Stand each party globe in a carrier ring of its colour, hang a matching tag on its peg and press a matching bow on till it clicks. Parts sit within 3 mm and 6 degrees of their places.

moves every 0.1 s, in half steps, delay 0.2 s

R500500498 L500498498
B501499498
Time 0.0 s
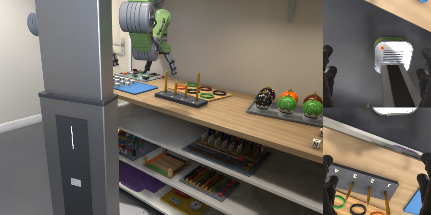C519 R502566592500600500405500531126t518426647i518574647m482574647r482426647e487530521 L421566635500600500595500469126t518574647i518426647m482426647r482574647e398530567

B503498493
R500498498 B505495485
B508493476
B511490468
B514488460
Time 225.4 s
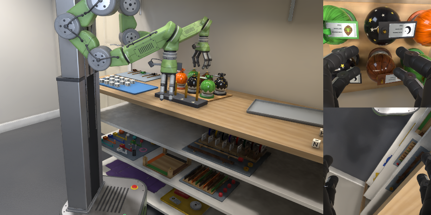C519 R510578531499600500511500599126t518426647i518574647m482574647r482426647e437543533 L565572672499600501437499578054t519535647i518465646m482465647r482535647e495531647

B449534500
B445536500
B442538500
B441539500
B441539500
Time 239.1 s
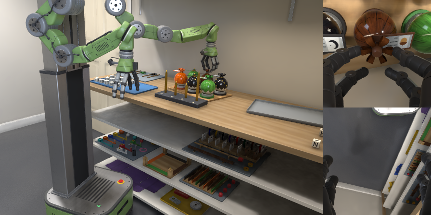C519 R466580536500600500536500593126t518426647i518574647m482574647r482426647e396545555 L584579689507599513438494578043t519529646i518470647m482478645r482521645e505524663

Lt500507500i500494500m500491501r500510501
L498494500t500502500i500499500m500494501
L498492500
L498486500494500503500i500502500m500498500
L498484500485500508500t500497500i500503500m500503500r500497500
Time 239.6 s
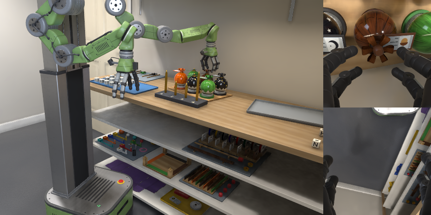C519 R466580536500600500536500593126t518426647i518574647m482574647r482426647e396545555 L584579689507599513438494578057t519536647i518463647m482468646r482533646e505524663

L498484502481500510500t500492500i500508500m500509500r500492500
L498490504481498508500t500488500i500512500m500512500r500488500
Lt500489500i500512500m500507500r500490500
L496494500496500502500t500494500i500505500m500505500r500495500
Lt500499500m500502500r500499500
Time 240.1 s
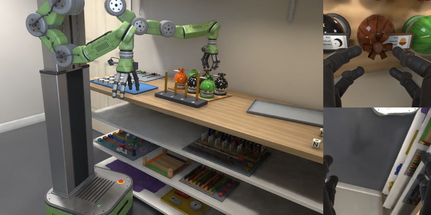C519 R466580536500600500536500593126t518426647i518574647m482574647r482426647e396545555 L584576690501600502437499578040t519527647i518471647m482474647r482527646e509516667

L496496498t500495498i500506498m500508498r500494498
Lt500499500i500503500m500502500r500499500
L498504498500502500500t500497499i500504499m500504499r500496499
L498510498t500501501i500499501m500498501r500502501
L498512498
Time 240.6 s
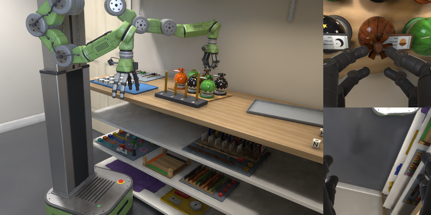C519 R466580536500600500536500593126t518426647i518574647m482574647r482426647e396545555 L584576689500600500437500578024t519519646i518480646m482481646r482519646e510515668

L498510498r500502501
L496516498t500502500
L496518498
L496520498t500502501
Li500497501
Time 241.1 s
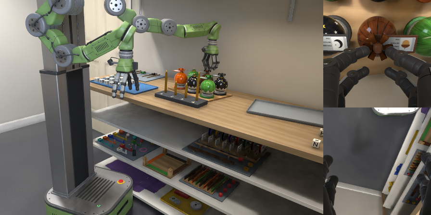C519 R465580536500600500536500593126t518426647i518574647m482574647r482426647e396545555 L584578689500600500438500579022t519519646i518481646m482480647r482521647e510515668

L496520500
Li500496502
L496510500t500503502
L496500500i500496502
L496492500
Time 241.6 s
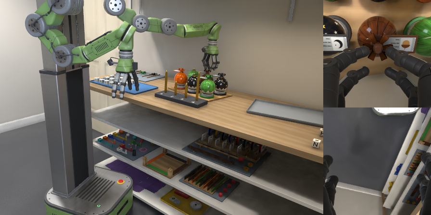C519 R465580536500600500536500593126t518426647i518574647m482574647r482426647e396545555 L584578689500600500438499579022t519519646i518481646m482480647r482521647e511514668

L496486500t499503502i500495502
R496498500 Lt500501500i500496501
Lt500499499i500500499
L496494498t500498499i500502499
Li500503499
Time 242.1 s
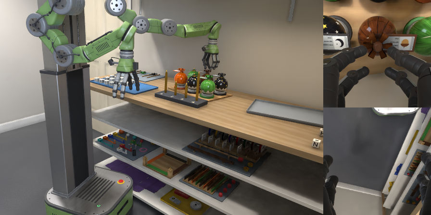C519 R466580536500600500536500593126t518426647i518574647m482574647r482426647e396545555 L584576689499600500438500579030t518522648i518477648m482480647r482521647e510515668

L496494500500502500500t500502500i500499500m500497500r500503500
L485482510502506500500t500508500i500493500m500491500r500508500
L471470523502512500500t500513500i500487500m500486500r500513500
L447472545504522500500t500512500i500488500m500488500r500512500
L425482562506532503500
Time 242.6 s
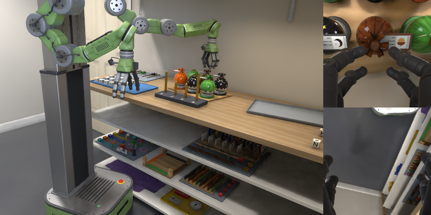C519 R466580536500600500536500593126t518426647i518574647m482574647r482426647e396545555 L583574691500600501440499580036t518526647i518475647m482474647r482526647e509515668

L412496575508538505500
L413504577507540507500
L413512577507540507500
L413516577507540507500
L413518577507538509500
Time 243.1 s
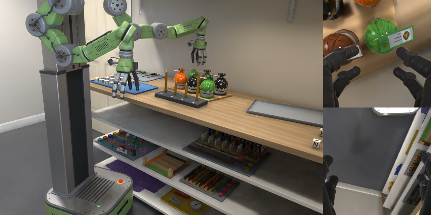C519 R466579536500600500536500593126t518426647i518574647m482574647r482426647e396545555 L564572708498600506467493594055t518536647i518465647m482465647r482535647e497521672

L413518577507538509500
L411518577507538509500
L411518577507540509500
L413518577507538509500
L415520578507538511500
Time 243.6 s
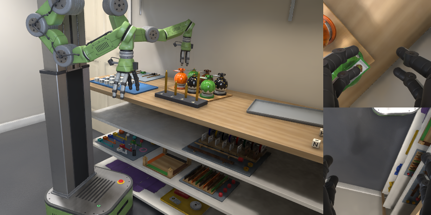C519 R466580536500600500536500593126t518426647i518574647m482574647r482426647e396545555 L542577729496599513501487599055t518536647i518465647m482465647r482535647e483527677

L413520577507538511500
L413518577505538511500
L414518575505538511500
L414518575507538511500
L413518577507538513500
